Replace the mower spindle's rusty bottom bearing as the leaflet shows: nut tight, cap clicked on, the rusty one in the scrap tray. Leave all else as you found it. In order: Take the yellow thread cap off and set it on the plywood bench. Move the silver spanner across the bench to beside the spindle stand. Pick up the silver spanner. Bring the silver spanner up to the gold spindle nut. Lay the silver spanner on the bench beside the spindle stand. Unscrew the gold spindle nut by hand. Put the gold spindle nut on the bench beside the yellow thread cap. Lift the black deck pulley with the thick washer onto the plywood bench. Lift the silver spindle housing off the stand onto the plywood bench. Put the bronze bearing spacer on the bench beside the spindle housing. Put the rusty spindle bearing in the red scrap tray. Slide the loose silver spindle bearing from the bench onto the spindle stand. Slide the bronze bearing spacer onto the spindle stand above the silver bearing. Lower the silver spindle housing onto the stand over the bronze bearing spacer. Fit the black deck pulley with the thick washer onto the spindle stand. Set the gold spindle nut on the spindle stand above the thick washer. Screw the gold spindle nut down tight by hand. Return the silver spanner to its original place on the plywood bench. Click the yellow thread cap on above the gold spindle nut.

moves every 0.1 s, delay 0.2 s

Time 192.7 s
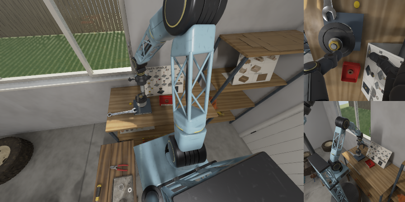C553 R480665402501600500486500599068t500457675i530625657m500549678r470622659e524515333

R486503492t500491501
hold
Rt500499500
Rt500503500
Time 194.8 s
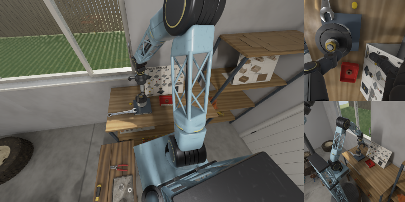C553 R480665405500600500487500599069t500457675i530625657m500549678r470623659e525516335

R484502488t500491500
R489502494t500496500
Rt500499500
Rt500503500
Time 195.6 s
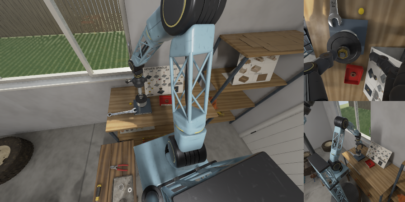C553 R475666399501600500487500599080t500446676i530625657m500549678r470623659e523515333

R485500510t500505500
R490500515t500505500
R498501518t500505500
R505501517t500504500
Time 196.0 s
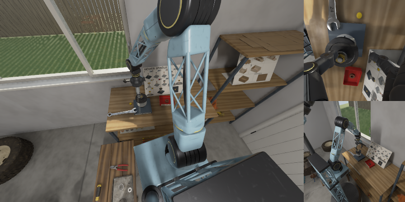C553 R471665401501600500487500599078t500447676i530625657m500549678r470623659e521516335

R512500514
R518501509
R522501503
R520501495t500497500
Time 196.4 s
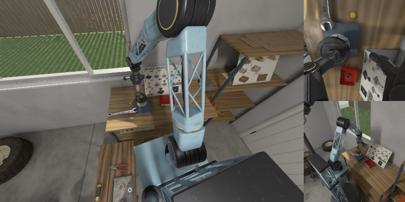C553 R471665407500600500487500599073t500453676i530625657m500549678r470623659e521518338

R516500488t500496500
R510501484t500493500
R503501481t500490501
R495501481t500489501
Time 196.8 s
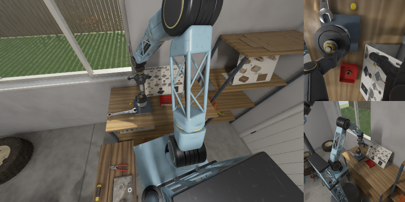C553 R479665406500600500487500599068t500457675i530625657m500549678r470623659e525516335

R487501484t500490501
R482501487t500491501
R482501489
R487497489t500499500
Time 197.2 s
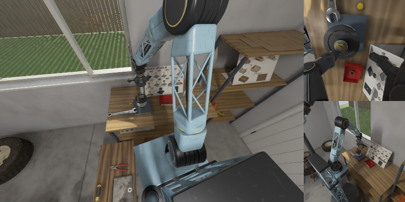C553 R477666400501600500486501599079t500446676i530625657m500549678r470623659e523515333

R495488490t500503500
R502481491t500505500
R509482488
R511489486
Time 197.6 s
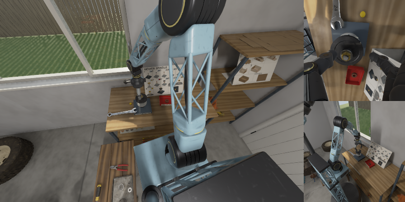C553 R473664396501600500487500599081t500444676i530625657m500549678r470623659e522514330

R508495490
hold
hold
R499505506
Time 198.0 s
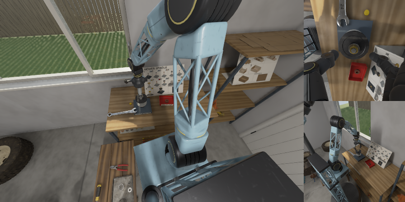C553 R476659391500600500487500599077t500448676i530625657m500549678r470623659e525510323

R499510510
R499513513500499500500
R499513510
R500511505
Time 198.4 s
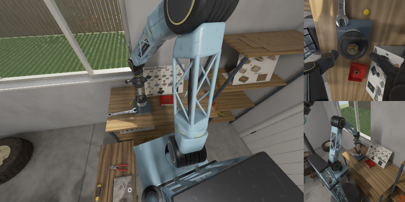C553 R476661394500600500487500599077t500449676i530625657m500549678r470623659e524512327

R500510503e501505510
R499506506
R498502510
R491500509
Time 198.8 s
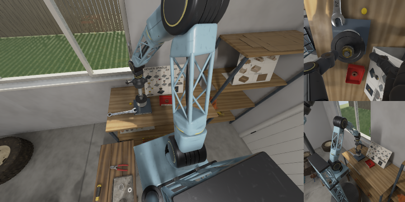C553 R476666396501600500486500599077t500449676i530625657m500549678r470623659e524514332

R485500507
R484500510t500503499
R489501514t500504499
R497501517t500505499
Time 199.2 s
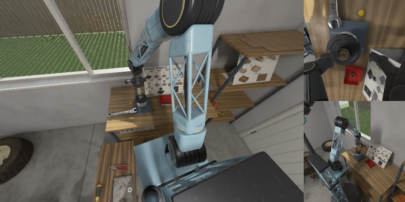C553 R473666399501600500486500599079t500446676i530625657m500549678r470623659e522516334

R503501519t500507500
R505501519
R505499517t500505500
R505491509
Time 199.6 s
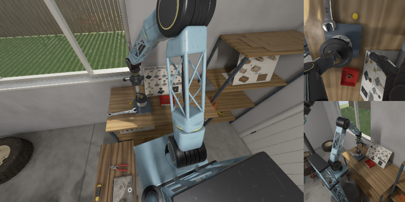C553 R470666405501600499486501599078t500448675i530625657m500549678r470623659e521518338

R504482498t500501500
R505483483t500498500
R508491473
R510495469
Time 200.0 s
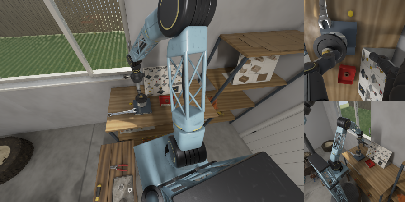C553 R471661408500600500486500599073t500452675i530625657m500549678r470623659e523516336

R510496469
R509496472
R507497477
R504498487
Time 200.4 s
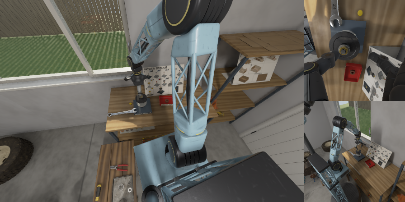C553 R475659397500600500486500599075t500450675i530625657m500549678r470623659e524512328

hold
hold
hold
Rt500499500
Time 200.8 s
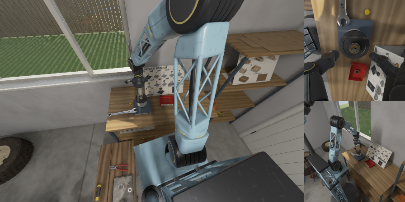C553 R477659391500600500486500599075t500450675i530625657m500549678r470623659e525510322

Rt500493503i500495504m500506502r500498502
Rt500479504i500486510m500519503r500490508
Rt500466502i500479515m500533502r500478515
Rt500468500i500473516m500533499r500471517
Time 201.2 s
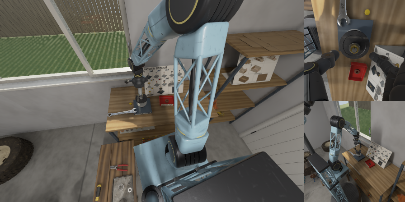C553 R477659391500600500486500599078t500449676i530624658m500550678r470622659e525510323

Rt500474497i500478512m500520498r500477512
Rt500487497m500511497
Rt500494497
Rm500504499
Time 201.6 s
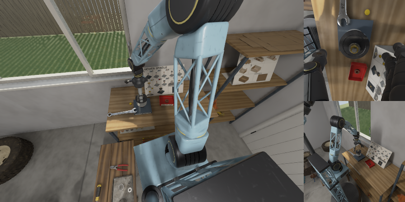C553 R477659391500600500486500599152t500411678i530594677m500586680r470593677e525510323

Rt500500499i500498500m500499500r500498500
R498502498t500504500i500494500m500495500r500494500
R494504497t500507500i500492500m500491500r500492500
R491506496t500510500i500490500m500490500r500490500
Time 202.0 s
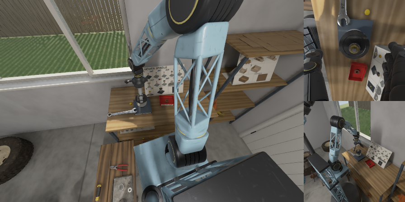C553 R477659391500600500486500599152t500409676i530589678m500589678r470589678e525510323

R489507495501500499500t500510499i500490499m500490499r500490499
R486508494t500509499i500489499m500490499r500490499
R484509493501500499500t500507500i500490500m500490500r500490500
R482511493501500499500t500506500i500490500m500490500r500490500
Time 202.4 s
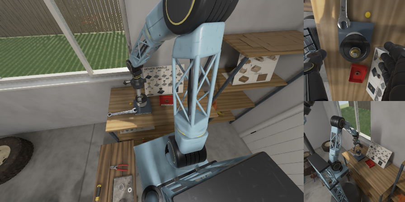C553 R473661390501600500486500599135t500419676i530578678m500577679r470578678e523511324

R482512492501500499500t500507500i500489500m500489500r500489500
R481512492501500499500t500507500i500488500m500488500r500488500
R481512492501500499500t500508500i500488500m500488500r500488500
R480512492501500499500t500509499i500489500m500488500r500488500
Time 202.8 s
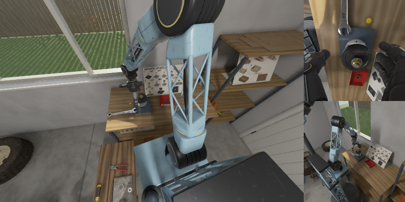C553 R466665387503600502486499599115t500427676i530565678m500565678r470566678e518513326

R480512492t500509500i500489500m500489500r500488500
R481512491501500499500t500510500i500489500m500489500r500488500e487506507
R481512491502500499500t500510500i500488500m500488500r500488500
R481512492t500511500i500488500m500488500r500489500
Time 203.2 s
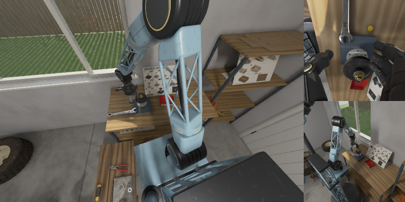C553 R457671383505600503486498599089t500437676i530550678m500549678r470550678e511516330

R480512491501500499500t500511500i500488500m500488500r500489500
R481512492501500499500t500510500i500495500m500495500r500495500
R481512492501500499500t500511500i500495500m500495500r500495500
R481512492501500499500t500511500i500496500m500497500r500496500
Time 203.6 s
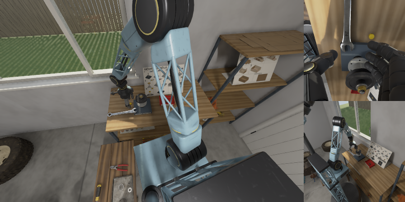C553 R450675380506600504486496599067t500447676i530538678m500537678r470538678e505518331

R481512492502500499500t500512500m500497500
R481512492t500503500i500498500r500498500
R481512491501500499500t500511498i500493499m500493499r500493499
R482513492501500499500t500502500i500499500m500499500r500499500
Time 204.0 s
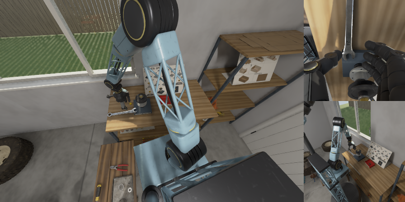C553 R442680377508599506486495599050t500459676i530533678m500532678r470533678e497522332

R483514493501500499500t500502500
R487514495t500501500m500503500
R493516496t500502500i500502500m500502500r500502500
R497515498
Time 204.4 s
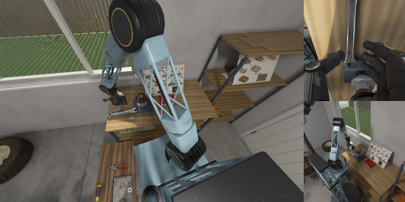C553 R434687374510599508486494599043t500464676i530530678m500530678r470530678e488526334

R499513499
R500510500
R500507500
R500504500
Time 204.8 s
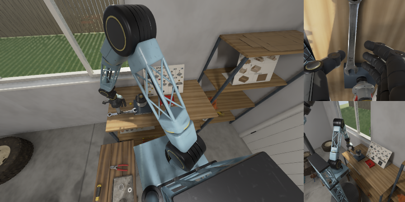C553 R433693373510599508486494599042t500466676i530531678m500531678r470532678e484529335

hold
hold
hold
R500508498501502500500
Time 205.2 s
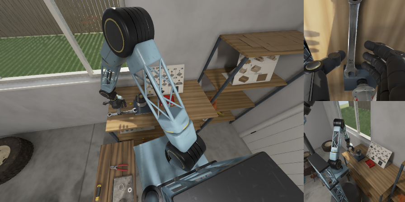C553 R433694373510599508486494599042t500466676i530532678m500531678r470532678e483530335

R500517495501503500500
R499523495501503499500e485512505
R499521498e487512507
R501517500e490510505
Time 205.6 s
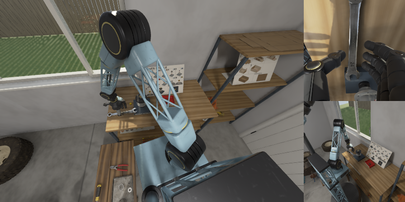C553 R433700372510599508489493599042t500466676i530532678m500531678r470532678e479533336

R501512500
hold
hold
hold
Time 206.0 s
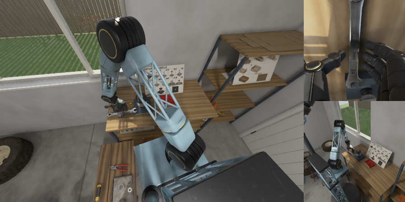C553 R433705372511599509490493599042t500466676i530532678m500531678r470532678e476536338

R500500500
Rt500501500i500499500m500499500r500499500
Rt500505500i500496500m500495500r500496500
hold
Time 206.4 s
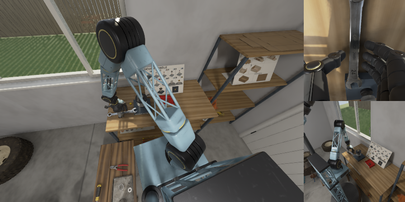C553 R433705372511599509489492599042t500466676i530532678m500531678r470532678e476536338

Rt500505500i500496500m500495500r500496500
Rt500505500i500496500m500495500r500496500
Rt500505500i500496500m500496500r500496500
Rt500505500i500496500m500496500r500496500
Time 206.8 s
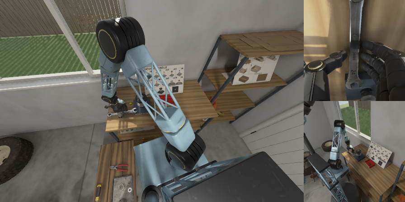C553 R433705372511599509489492599031t500472676i530527678m500526678r470527678e476536338

Rt500504500i500496500m500496500r500496500
Rt500501500i500496500m500496500r500496500
Rt500499500i500496500m500496500r500496500
Ri500496500m500501500r500501500
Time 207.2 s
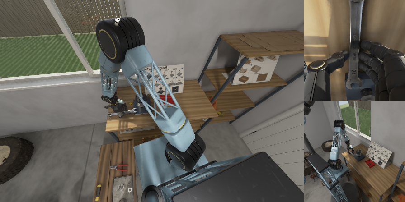C553 R433705372511599509489492599023t500475676i530522678m500522678r470523678e476536338

Ri500496500m500501500r500501500
Ri500499500
Rt500505498i500499499m500496499r500497499
Rt500510497i500497499m500494499r500494499
Rt500513496i500494498m500492498r500493498
hold
R500499500i500494498r500494498
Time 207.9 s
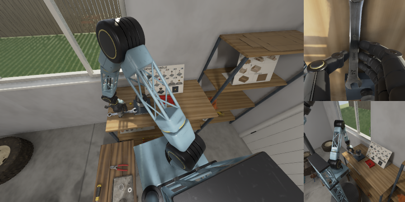C553 R433705372511599509489492599020t500476675i530519678m500520678r470521678e476536338

R500498500
R500497500
R500497500
R500496500
R500495500
R500494500
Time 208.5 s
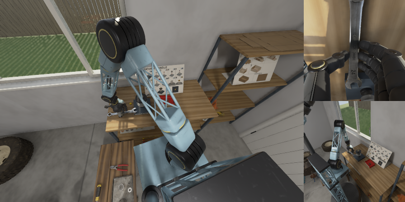C553 R433705372511599509489492599020t500476675i530519678m500520678r470521678e476536338

R500492500
R500484500
R500476500
R501469500
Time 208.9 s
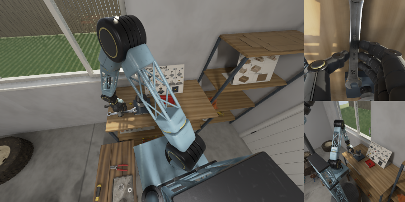C553 R433703372511599509489492599020t500476675i530519678m500520678r470521678e477535337

R501467500
R500466500
R500466500
R500466500
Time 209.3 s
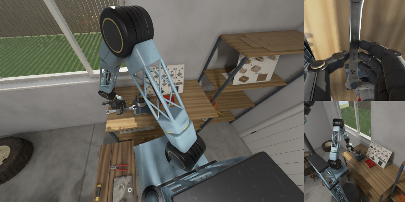C553 R433690371510599509490492599020t500476675i530519678m500520678r470521678e486526331

R501465501500499500500
R506464503499496502500
R511464506499492504500
R517469510498489506500
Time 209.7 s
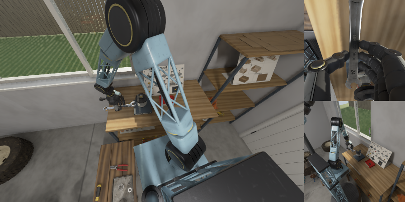C553 R433676372510599509488492599020t500476675i530519678m500520678r470521678e494520326

R518477510498487507500
R513492508498490505500
R508504504498495503500
R502507502
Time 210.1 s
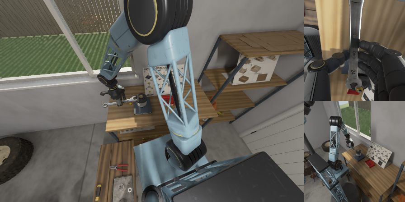C553 R438665375501600508475492597020t500476675i530519678m500520678r470521678e505514323

R500503501500500500500
hold
hold
R504499502t500514495i500492497m500492497r500492497
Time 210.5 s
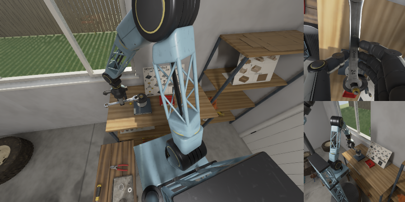C553 R440667376498600506471493596020t500476675i530519678m500520678r470521678e507515325

R508499504t500522491i500488496m500487495r500488496
R510499505t500523490i500487495m500486495r500487495
R510500505t500524490
R510500505e507499503
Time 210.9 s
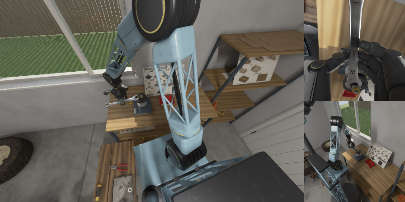C553 R441667377498600507471493596020t500476675i530519677m500519678r470521677e508514325

R510499505r500487496
R509499505
R508499505
R508499505
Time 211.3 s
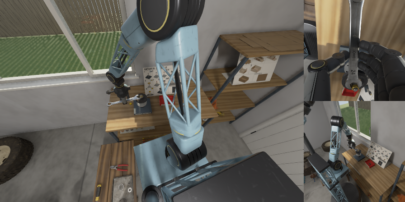C553 R445667379498600507471493596019t500477675i530519677m500519678r470520677e510514326

R508498505
R508498504
R507499504
R505499503
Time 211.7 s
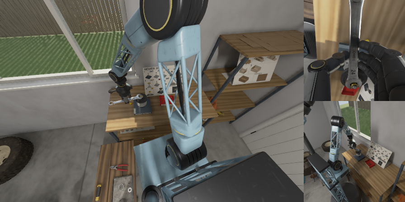C553 R448667381498600507471493596019t500477675i530519677m500519678r470520678e512514326

hold
hold
hold
R500499504501505500500
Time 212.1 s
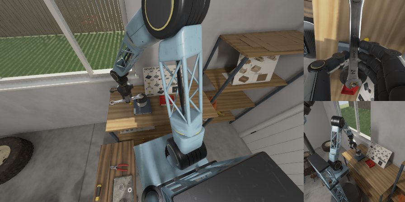C553 R450667382498600507471493596019t500477675i530519677m500519678r470520678e513514326

R499499508501508500500
R499499510500510500500
R500499509500509500500
R500499509500509500500
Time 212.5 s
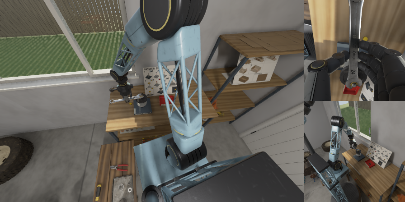C553 R449667384499600507478492597019t500477675i530519677m500519678r470520678e512514327

R500499509500510500500
R501499511500510500500
R501499511500510500500
R501499511501509500500
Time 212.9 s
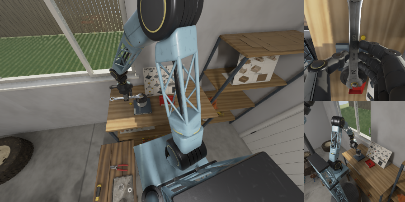C553 R449667387500600507493493599019t500476675i530518677m500519678r470520678e510516328

R502499511501509500500
R502499511500510500500
R503499511500510500500
R503500512501510500500
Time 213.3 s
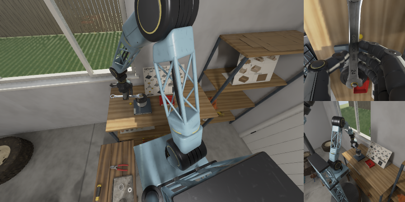C553 R448667391501600507505493600019t500476675i530517677m500519678r470520678e508517330

R503499512501510500500i500490497
R504499512501510500500
R504499512501510500500
R505499512501510500500
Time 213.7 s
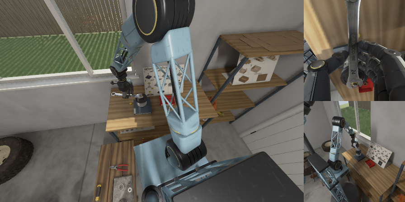C553 R449667394502600507518493598019t500475676i530516677m500518677r470520678e506518331

R505499513500510500500
R505499510500507500500
hold
Ri500493497m500490496r500487495
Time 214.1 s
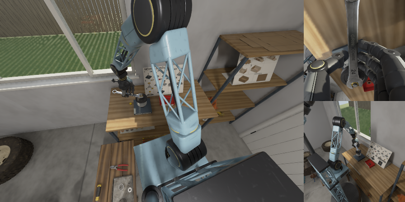C553 R449667397502600506528494596019t500475676i530515677m500517677r470520678e505518332

hold
hold
R504499505501503499500
R504499506501504499500
hold
